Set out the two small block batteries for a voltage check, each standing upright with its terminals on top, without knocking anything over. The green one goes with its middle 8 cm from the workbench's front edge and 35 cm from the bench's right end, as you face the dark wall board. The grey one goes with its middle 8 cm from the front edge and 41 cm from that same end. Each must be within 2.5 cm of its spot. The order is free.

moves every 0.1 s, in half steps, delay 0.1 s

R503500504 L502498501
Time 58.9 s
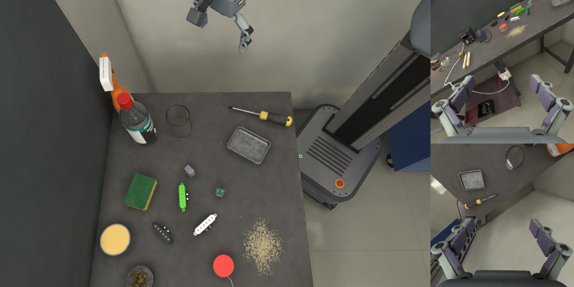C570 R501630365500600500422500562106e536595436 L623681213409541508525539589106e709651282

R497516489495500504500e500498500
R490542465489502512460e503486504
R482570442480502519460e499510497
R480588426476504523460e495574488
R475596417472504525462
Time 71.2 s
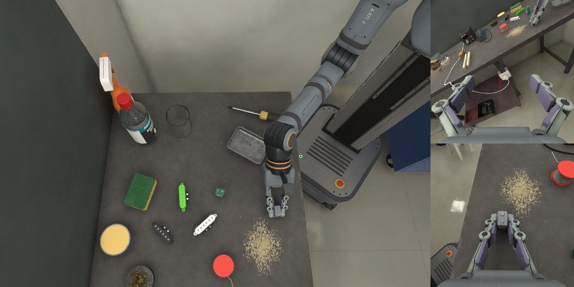C570 R540705277505572431400500493023e588669380 L623682213409541508525539589106e709651282

hold
hold
hold
hold
R499474511
R498450520
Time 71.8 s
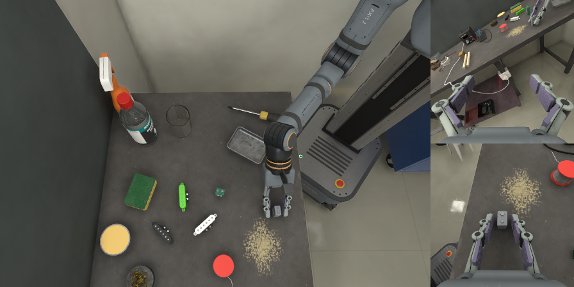C570 R540705277505572431400500493037e588669380 L623682213409541508525539589106e709651282

R496428532500502500500
R488422537500506500517
R462432547500512500500
R433448554501518498500
R406470557503522499500
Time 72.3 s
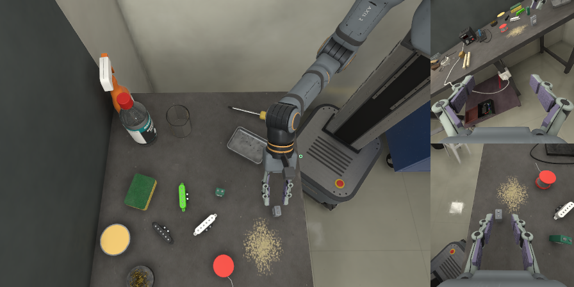C570 R536690284501572431400500498041e585669385 L623682213409541508525539589106e709651282

R392484556503524499500
R387494558502526501500
R388500556500526500500
R395510544500524500500
R405524527500522500500
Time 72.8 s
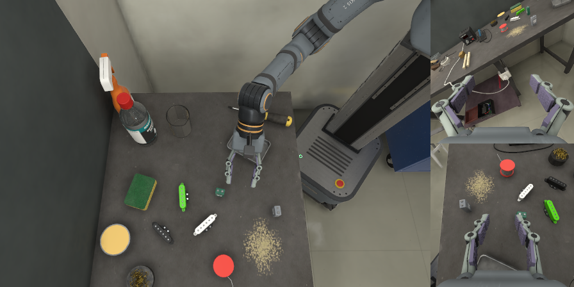C570 R512688296489573433401500517054e567664398 L623682213409541508525539589106e709651282

R430542497502516501500
R459556475
R483558461
R494550462
R496538470
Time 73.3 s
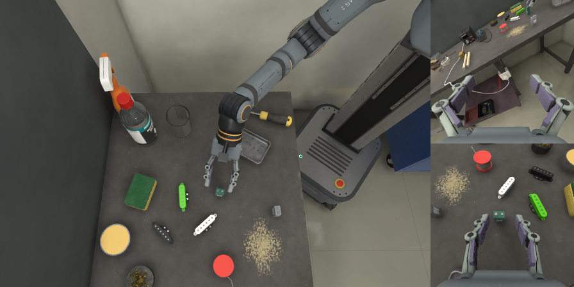C570 R499698294483574434403500525054e563662393 L623682213409541508525539589106e709651282

R498530478
R500516488
R503508495
hold
R502498501
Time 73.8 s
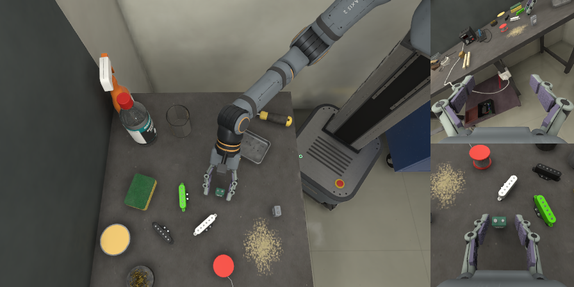C570 R498703290483574434403500525054e564662386 L623682213409541508525539589106e709651282

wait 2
R504498500
R510498499500502500460
R510498499500502500460
R506498501500500500460
hold
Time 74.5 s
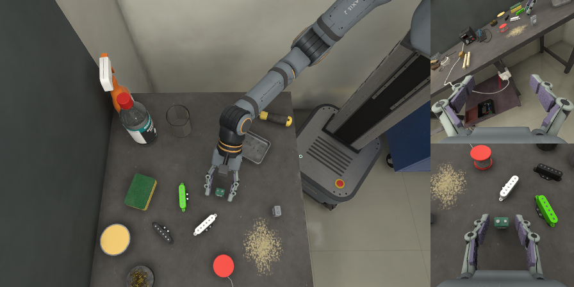C570 R499703289482574435403500526053e565663386 L623682213409541508525539589106e709651282

R501498503500500500460
R501498503500500500467
hold
hold
R501496503
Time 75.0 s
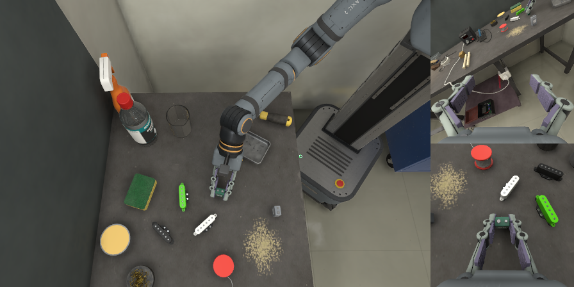C570 R500703289483574435403500526025e565663386 L623682213409541508525539589106e709651282

R502484501
R503468499
R507450499
R513440501
R526442503
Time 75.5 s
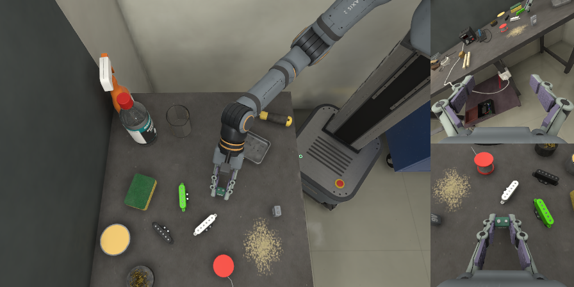C570 R500697289483574435403500526025e565663387 L623682213409541508525539589106e709651282

R533450503
R528468504498500499500
hold
hold
hold
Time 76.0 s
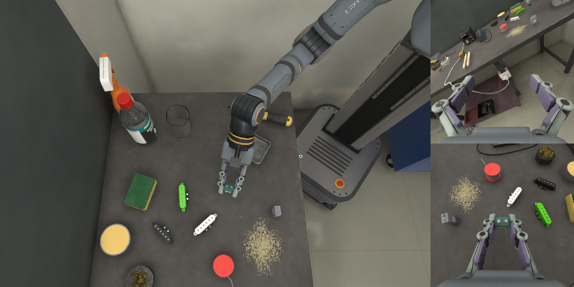C570 R506689289483573434403500526025e566664388 L623682213409541508525539589106e709651282

R533500503500494500500
R570500503500486500500
R604500503500480500500
R616500506500476500500
R621506506500474500500
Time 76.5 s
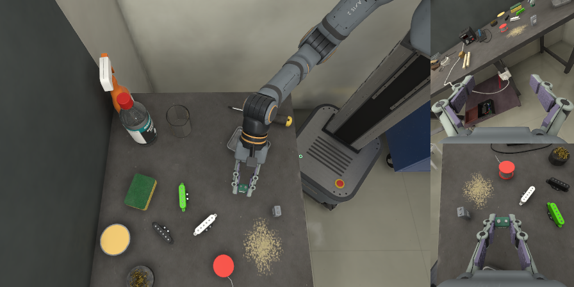C570 R518690290488573433402500518025e572666390 L623682213409541508525539589106e709651282

R616514506500474500500
R598528505500476500500
R576542504498478499500
R549552502499484497500
R526552503499490497500
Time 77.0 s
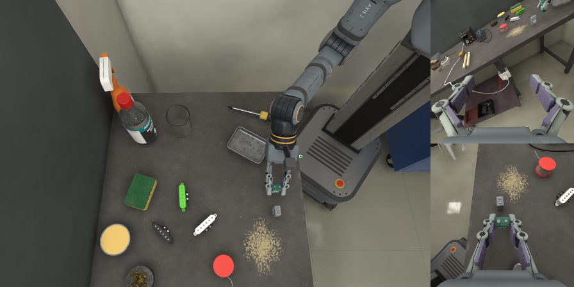C570 R540696290499573432400499500025e588670392 L623682213409541508525539589106e709651282

R510542503
R503532504
R501516503
R501506503
R501504503502500501500
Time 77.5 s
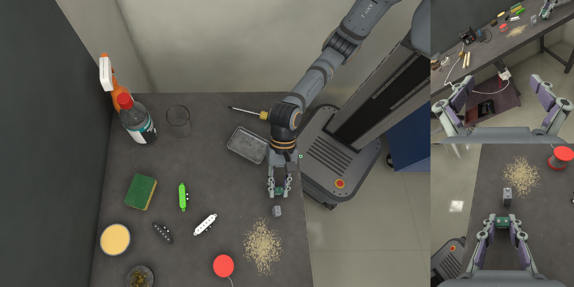C570 R542703290502573432400500497025e591671393 L623682213409541508525539589106e709651282

hold
hold
R499504502500500500521
hold
hold
hold
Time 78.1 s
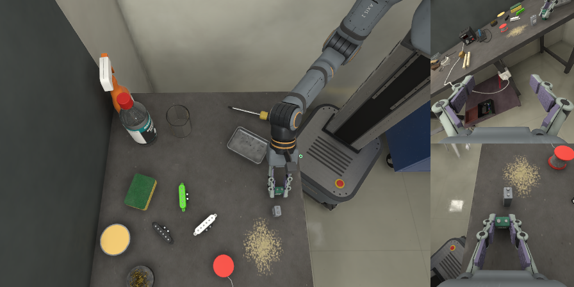C570 R542704291502573432400500497028e591671393 L623682213409541508525539589106e709651282

hold
hold
R500494504
R500480509
R499462518
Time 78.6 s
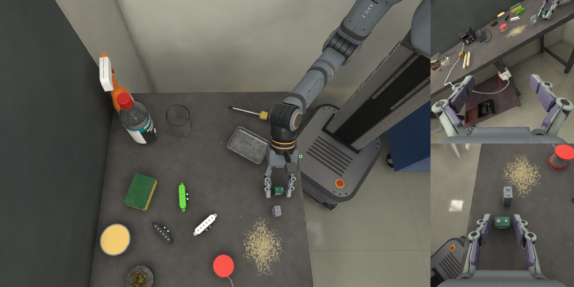C570 R542704290502573432400500497046e591671393 L623682213409541508525539589106e709651282

R499442527
R498432536
R499428543
R498430549500500500534
R498440549
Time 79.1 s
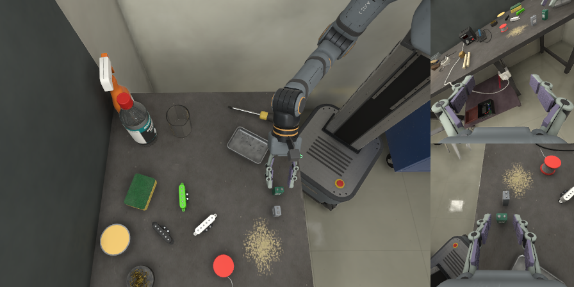C570 R542692296501573432400499497046e587670399 L623682213409541508525539589106e709651282

R500452546
R499470530
hold
hold
hold
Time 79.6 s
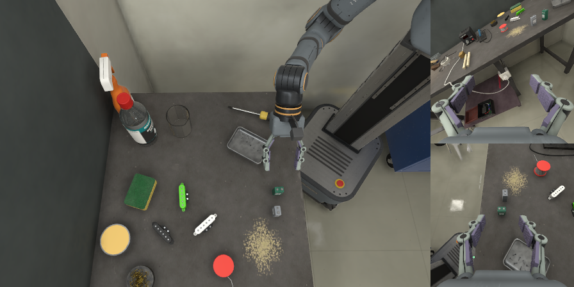C570 R541683304501573432400499497077e579667410 L623681213409541508525539589106e709651282

R501498503
hold
hold
hold
hold
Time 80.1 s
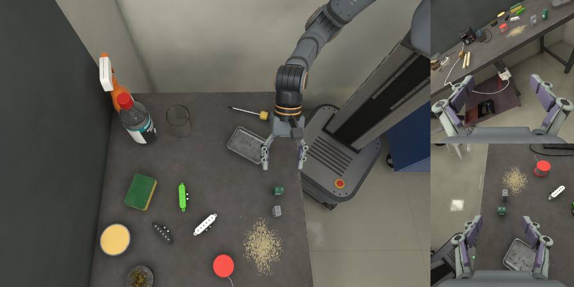C570 R542683304501573432400499497080e579667410 L623682213409541508525539589106e709651282

hold
hold
hold
hold
hold
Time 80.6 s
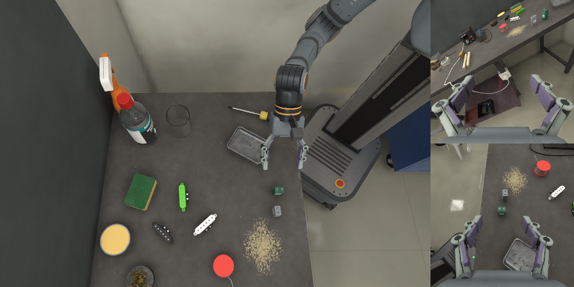C570 R542683304501573432400499497080e579667410 L623682213409541508525539589106e709651282

hold
hold
hold
hold
hold
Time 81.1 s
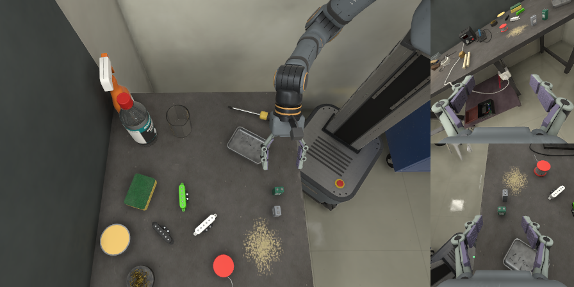C570 R542683304501573432400499497080e579667410 L623682213409541508525539589106e709651282

done
